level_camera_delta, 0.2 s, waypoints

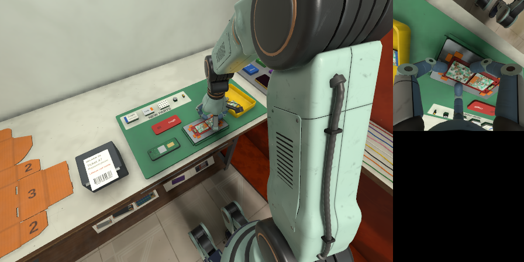R 66 560 454, 0 100 0, -84 0 -54, 46, tips 0 -31 132, 27 16 132, -27 16 133. Base. Camera 1384, 0 81 59, 100 0 0

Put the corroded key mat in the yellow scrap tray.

R500500500500499500490t500509500i499500500m503499500 B500500500
